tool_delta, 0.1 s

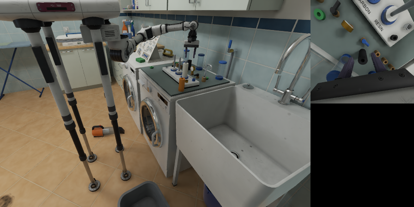R 279 323 1229, -1 100 -1, -99 -1 16, 52. Base. Camera 1307, 0 53 85, 100 1 0

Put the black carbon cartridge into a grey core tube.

R481496510500499500500 B500500500
